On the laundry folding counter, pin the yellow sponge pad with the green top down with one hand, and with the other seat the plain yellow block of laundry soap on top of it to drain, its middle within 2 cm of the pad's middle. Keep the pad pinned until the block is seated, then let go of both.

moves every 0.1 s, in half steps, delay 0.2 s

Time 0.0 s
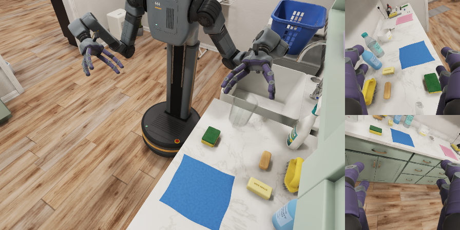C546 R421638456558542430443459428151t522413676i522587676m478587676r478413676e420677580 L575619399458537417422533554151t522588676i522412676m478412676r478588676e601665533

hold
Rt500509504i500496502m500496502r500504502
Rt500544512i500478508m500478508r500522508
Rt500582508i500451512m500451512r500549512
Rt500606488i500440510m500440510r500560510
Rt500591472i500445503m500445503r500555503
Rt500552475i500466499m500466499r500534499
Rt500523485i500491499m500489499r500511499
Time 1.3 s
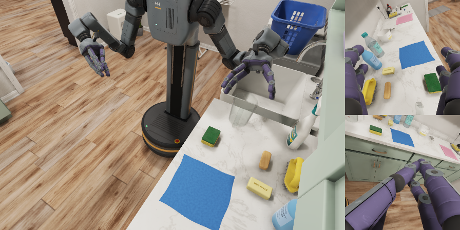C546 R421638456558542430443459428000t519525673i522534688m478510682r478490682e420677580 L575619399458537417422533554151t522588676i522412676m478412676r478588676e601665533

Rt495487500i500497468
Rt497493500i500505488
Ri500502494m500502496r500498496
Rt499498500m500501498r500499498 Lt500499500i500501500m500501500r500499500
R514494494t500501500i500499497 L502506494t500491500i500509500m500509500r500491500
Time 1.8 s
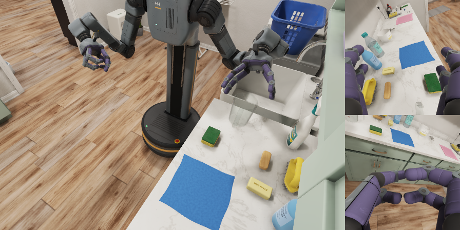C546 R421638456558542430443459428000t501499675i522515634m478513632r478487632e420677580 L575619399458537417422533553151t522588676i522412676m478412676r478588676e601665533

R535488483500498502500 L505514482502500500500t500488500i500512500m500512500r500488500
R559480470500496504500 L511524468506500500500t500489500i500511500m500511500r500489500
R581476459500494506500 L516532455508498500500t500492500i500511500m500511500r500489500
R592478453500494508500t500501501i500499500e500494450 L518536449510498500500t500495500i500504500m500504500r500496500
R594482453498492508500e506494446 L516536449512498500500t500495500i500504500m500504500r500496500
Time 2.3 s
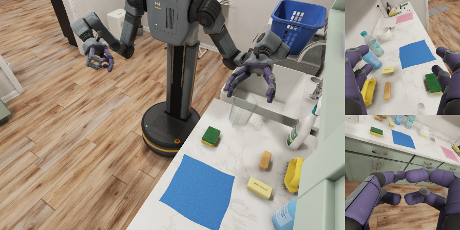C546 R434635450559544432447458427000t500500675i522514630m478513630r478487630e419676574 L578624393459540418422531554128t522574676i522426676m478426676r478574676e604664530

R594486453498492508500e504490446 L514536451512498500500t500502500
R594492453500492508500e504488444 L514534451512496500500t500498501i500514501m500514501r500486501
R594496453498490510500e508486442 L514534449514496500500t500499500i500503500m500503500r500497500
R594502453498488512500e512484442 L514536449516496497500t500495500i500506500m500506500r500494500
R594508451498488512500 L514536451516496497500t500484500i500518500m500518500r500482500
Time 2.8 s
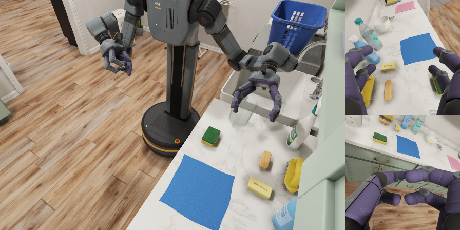C546 R458632438560549436456454423000t500500676i522513630m478513630r478487630e420673558 L582634380460549422421525556116t522571677i522436677m478436677r478564677e609659519

R594512453498490510500 L514536451514498500500t500499499i500496499m500496499r500504499
R592518453500490510500 L512534452514498500500
R592522453500488512500 L512536452516496499500i500487499m500487499r500513499
R590528453498488512500 L512536452516496499500t500503500
R588534455498488512500 L512538452516496497500
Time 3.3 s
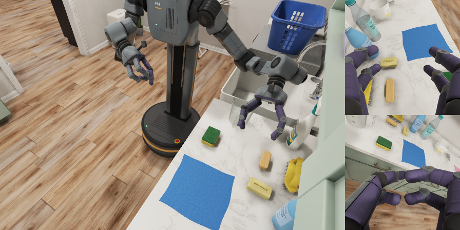C546 R484636425561556443470450419000t500501676i522513630m478513630r478487630e425668541 L585644366462560430420517557112t522566676i522435676m478435676r478565676e614651506

R586540455498488510500 L510538452516496497500
R584544455498490510500 L510538454514498500500
R583550457500490510500 L510540454514498500500e496476452
R581554459500490510500 L510542454514496500500
R579560459498492508500 L508542456512496500500
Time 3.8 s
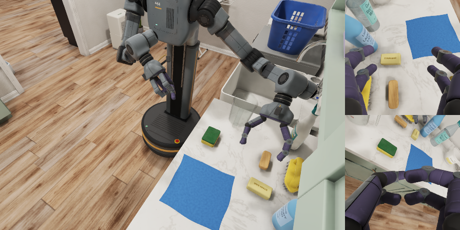C546 R509646413560563450485447416000t500501676i522513630m478513630r478487630e434661529 L589656353464571439419509557116t522568676i522433676m478433676r478567676e616642492

R575564461498494506500 L508542456512498500500
R571568464498494506500 L509544458510498498500
R569572464498494506500e523472469 L509544460508498498500
R563572468500494504500e513470468 L507544462508498500500
R551568472500496502500e509470470 L505540466506498500500
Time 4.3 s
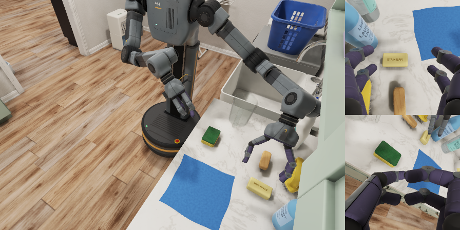C546 R530664402558567454497446416000t500501676i522513630m478513630r478487630e443655520 L591669341466578447417502556116t522568676i522433676m478433676r478567676e613635479

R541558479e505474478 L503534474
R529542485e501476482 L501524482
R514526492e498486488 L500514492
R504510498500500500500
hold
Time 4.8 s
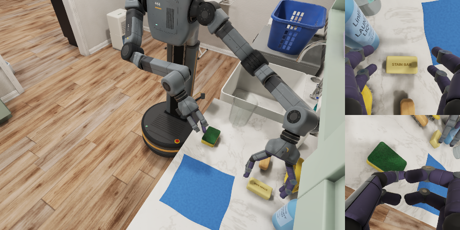C546 R542680395558569456500446416000t500501676i522513630m478513630r478487630e445648514 L593678333467580450417500556116t522568676i522433676m478433676r478567676e608634471

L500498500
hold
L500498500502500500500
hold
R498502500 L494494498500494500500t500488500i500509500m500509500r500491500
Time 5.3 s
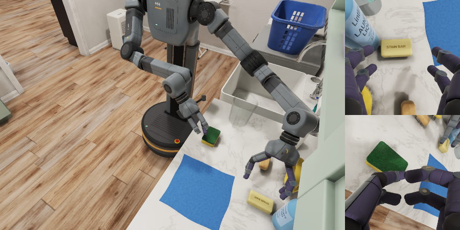C546 R542680395558569456500446416000t500501676i522513630m478513630r478487630e445648514 L593678333467580450417500556116t522568676i522433676m478433676r478567676e608634471

R498506500500498498500 L486486494498482500500t500484500i500512500m500512500r500488500
R498510500502496496500 L484476491498468500500t500487500i500512500m500512500r500488500
R496510498504494496500 L482474491500458500500t500495500i500512500m500512500r500488500e510496510
R496506498504492496500 L482478489500452500500i500505500m500505500r500495500e506494504
R496502498504492494500 L488482486498450500500t500498500i500505500m500505500r500495500e504490498
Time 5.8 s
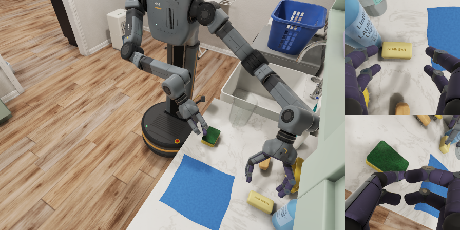C546 R542682395560568458501447415000t500501676i522513630m478513630r478487630e445648514 L591675331476580445408500540090t522553676i522444676m478444676r478556676e610634473

R498500496504492494500 L490484488498450500500t500495500i500504500m500504500r500496500e500488490
R498500496504492496500e496484488 L492488490500450500500t500497499i500512499m500512499r500488499e489492482
R498496498504492496500 L494492488500450500500t500498500i500502500m500502500r500498500
R494496498504492496500e492480486 L494494488500452500500t500493499i500509499m500509499r500491499
R496496498504492494500 L494498488500450500500t500498500i500496500m500496500r500504500
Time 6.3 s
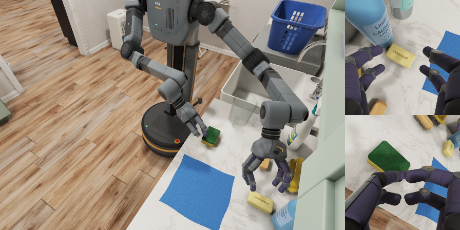C546 R542683394566567465505450414000t500501676i522513630m478513630r478487630e445645511 L589671328504580440400500493075t522549676i522455675m478455675r478545675e608631470

R496496498506492494500 L496500488500450500500e463494461
R500494498506492494500e504482488 L498502486500450500500i500495501m500495501r500505501e462482457
R498494496504492496500 L500508486498450500500e458476453
R498496498504492496500e502478488 L499514484498452498500e452476454
R498494498504492496500 L501520484500456498500e446474454
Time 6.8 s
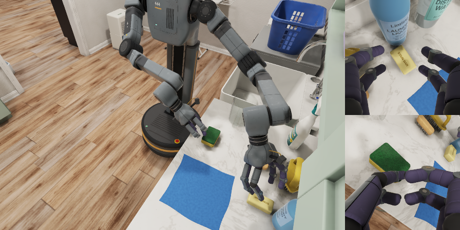C546 R542681394572564473509453412000t500501676i522513630m478513630r478487630e445640508 L589671324531580448415500448075t522547676i522453676m478453676r478547676e597628459

R498496498502494496500e500480490 L504524486500466500500e451478462
R498498500502496496500 L506528486500478500500e461482471
Re496490492 L504524490498488500500e475488481
hold
L500500502500500500500
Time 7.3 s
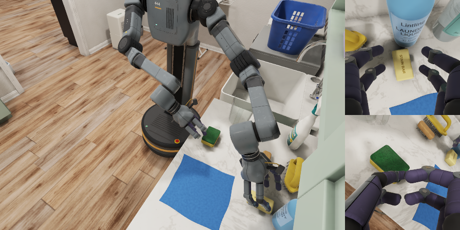C546 R541681394576562479512455411000t500501676i522513630m478513630r478487630e445636506 L591678320547579461436500423075t522547676i522452676m478452676r478548676e586623449

hold
hold
hold
R500510498 L502512496
R502520498e504494496 L506524494e494492494
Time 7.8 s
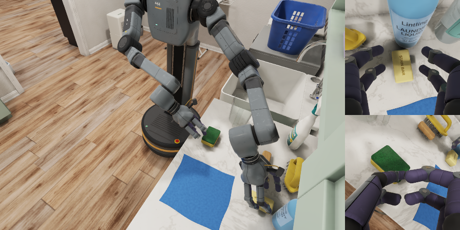C546 R541681394575562479512455411000t500501676i522513630m478513630r478487630e445635506 L591678320547579461437500423075t522547676i522452676m478452676r478548676e586623449

R504526498e502488494 L508532494e496488494
R502528498500500498500e502488494 L510534496e494492494
R502524500e502492496 L504532498e494496496
R500516500e500494496 L500520500e496498496
Rt500498500 L500510500e498500498
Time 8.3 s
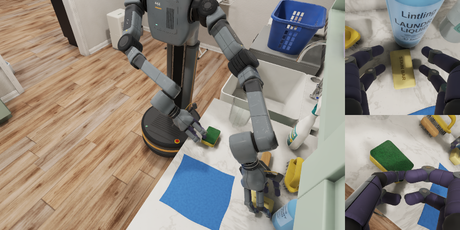C546 R542687393576561479512455411000t500501676i522513630m478513630r478487630e445633504 L593687318547579461437500423075t522547676i522452676m478452676r478548676e584621447

L500502500
Rt499497501
hold
Rt499497502 Lt500488500i500511500m500511500r500489500
Lt500485501i500510501m500510501r500490501
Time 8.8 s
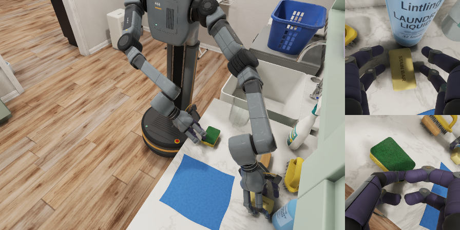C546 R542688393576561479512455411000t500501675i522513630m478513630r478487630e445633504 L593688318547579461437500423075t522547676i522453676m478453676r478547676e583621447

Rt500497501 Lt500486501i500510501m500510501r500491501
Rt500497501 Lt500486500i500509500m500509500r500491500
Lt500488500i500510500m500510500r500490500
Rt500497501 Li500510499m500510499r500490499
Li500510499m500510499r500490499
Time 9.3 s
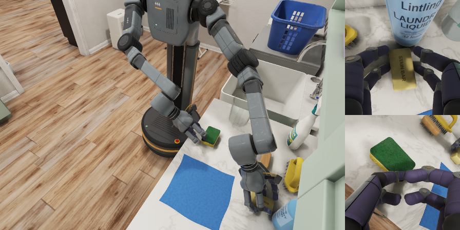C546 R542688393576561479512455411000t500501676i522513630m478513630r478487630e445633504 L593688318547579461437500423036t522524676i522469677m478466677r478533677e583621447

Rt500497501 Li500509500m500511499r500489499
Li500506500
Rt500497502
hold
R500502500
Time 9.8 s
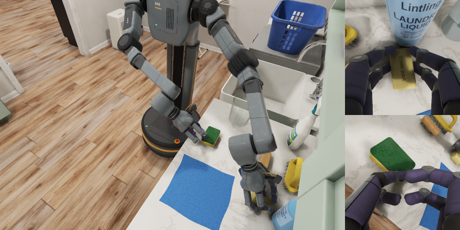C546 R542688393576561479512455411000t500500676i522513630m478513630r478487630e445633504 L592688318547579461437500423024t522521676i522478676m478467678r478533678e583621447

hold
Rt499497501 L500498502
L500480506
L498458514e532476509
R500500502 L491446532500510500500e567466526
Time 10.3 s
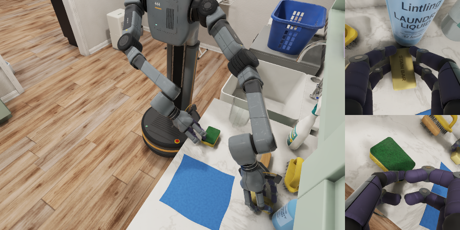C546 R542688393576561479512455411000t500500676i522513630m478513630r478487630e445633504 L592687319547579461437500423024t522521676i522479676m478467678r478533678e585621448

L484444553500520500500e592464543
L478454567500528500500
L472464571502532502500
Rt500497500 L469472573502534502500
L467476573502534500500
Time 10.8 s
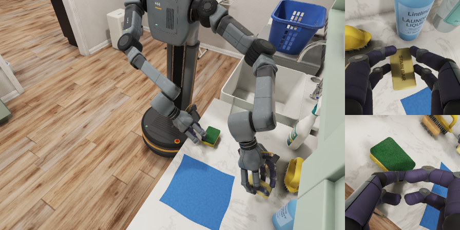C546 R542688393576561479512455411000t500500676i522513630m478513630r478487630e445633504 L586673334537579451421500439024t522521676i522479676m478467678r478533678e607610460

L465482575502534500500
L463484575502534502500
L463488575502536502500
Rt499498502 L465490575502536502500
L463494575502534502500
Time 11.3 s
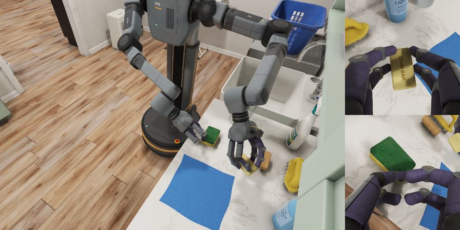C546 R542688393576561479512455411000t500500675i522513630m478513630r478487630e445632504 L577669353522578442406500465024t522521676i522479676m478467678r478533678e623592475

L461496577502534500500
L461498579502534500500
Rt500497501 L461500579502534502500
L461502579502536502500
L459504581500534500500
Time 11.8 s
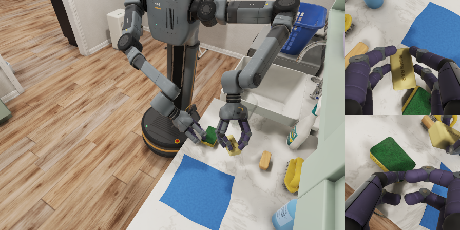C546 R542688393576561479512455411000t500500676i522513630m478513630r478487630e445633504 L566669374502579438400500497024t522521676i522479676m478467678r478533678e628575489

R500502500t500497501 L461508577500530500500
R500506500 L464510569502526502500
R500508500 L472510555502520502500
R502508500e500494498 L479510541502514500500
R502506500t500496502e498492496 L487506522500508500500
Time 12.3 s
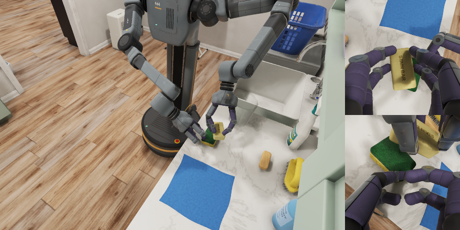C546 R542689393576561479512455411000t500501676i522513630m478513630r478487630e446633504 L555672395485579440403500524024t522521676i522479676m478467678r478533678e629564498

R500504500
hold
L500498500502500500500
hold
Rt499495502
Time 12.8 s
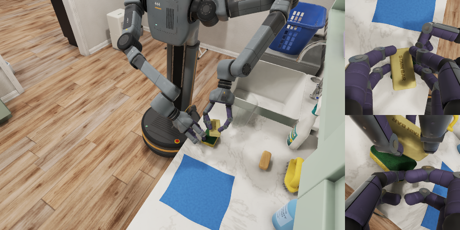C546 R542689393576561479512455411000t501501676i522513630m478513630r478487630e445632504 L554672397484579441403500526024t522521676i522479676m478467678r478533678e628563499

L500500500
L500510500
L500524500
L500530502
L500528500
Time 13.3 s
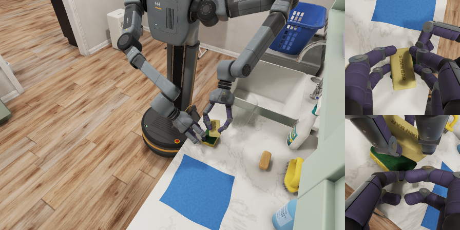C546 R542689393576561479512455411000t500500676i522513630m478513630r478487630e445632504 L554675397484579441404500526024t522521676i522479676m478467678r478533678e629565498

L500524500
Rt499495501 L500518502
L500510502
hold
R500504500
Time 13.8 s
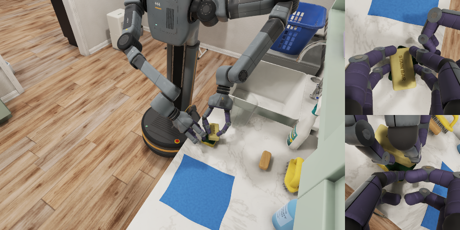C546 R542689393576561479512455411000t500500676i522513630m478513630r478487630e445632504 L554680397484579441404500526024t522521676i522479676m478467678r478532678e629567495

hold
Lm500499500r500502500
Rt500496502 Lm500490500r500510500
Lm500489500r500511500
L500502498m500489500r500510500
Li500500499m500498500r500501500
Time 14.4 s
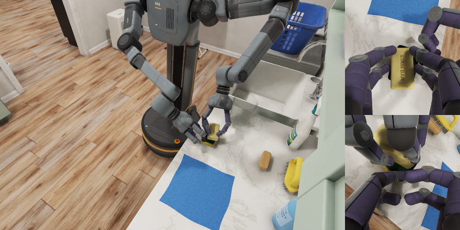C546 R542689393576561479512455411000t500500676i522513630m478513630r478487630e445632504 L554681397484579441404500526024t522521676i522479676m478460678r478539678e629568495

Lm500503500r500497500
Li500500499m500505500r500495500
hold
Rt499495502
Li500500501
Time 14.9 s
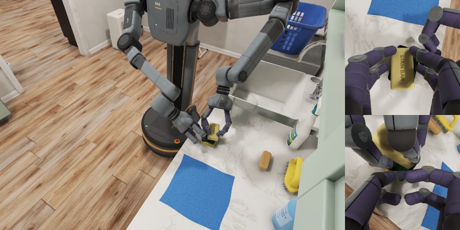C546 R542689393576561479512455411000t501500676i522513630m478513630r478487630e445632504 L554681397484579441404500526024t522521676i522479675m478460678r478539678e629568495

hold
Li500500502
hold
R500502500
R498488500 L500486502
R494470500 L502466504i500501499
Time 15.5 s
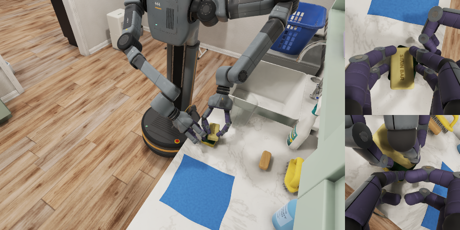C546 R542689393576561479512455411000t500500676i522513630m478513630r478487630e445632504 L554681397484579441404500526024t522521676i522479677m478460678r478539678e629568495

R482444505 L505442518m500500499r500501499
R464424511t499499500 L507424536i500500499
R447414518t500503499 L512416552m500499498r500502498
R435416520t501504499e420480509 L514418564
R439432518t501503499 L514434562
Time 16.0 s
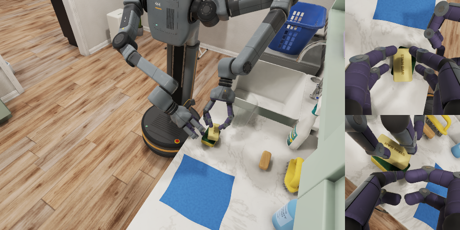C546 R535674395576562479512455411000t499497677i522513630m478513630r478487630e432630505 L556664404484579441403500526023t522521676i522479676m478461677r478539677e627554509

R452452514 L512454548
R474474507 L509476526
R492490500 L504494508
hold
R500502498
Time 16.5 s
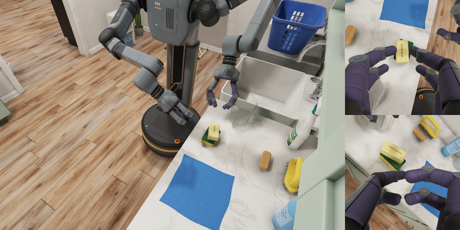C546 R524662399576561479512455412000t500500676i522513630m478513630r478487630e420627507 L559653415484579441403500526023t522521676i522479676m478460676r478540676e623545526

hold
hold
L500498502
hold
hold
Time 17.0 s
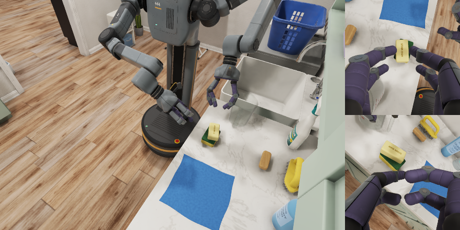C546 R524662398576561479512455411000t500500676i522513630m478513630r478487630e421627507 L559653415484579441404500526023t522521676i522479676m478460676r478540676e623545526

hold
hold
hold
hold
hold
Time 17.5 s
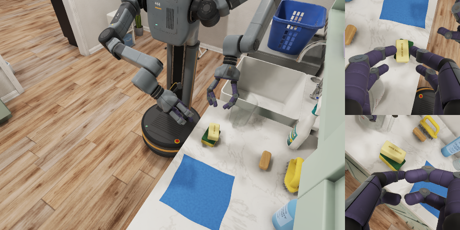C546 R524662398576561479512455411000t500500676i522513630m478513630r478487630e421627507 L559653415484579441404500526023t522521676i522479676m478460676r478540676e623545526

hold
hold
hold
hold
hold
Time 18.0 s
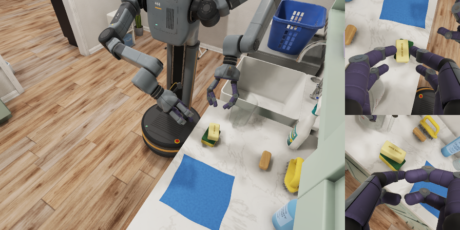C546 R524662398576562479512455411000t500500676i522513630m478513630r478487630e421627507 L559653415484579441404500526023t522521676i522479676m478460676r478540676e623545526

done
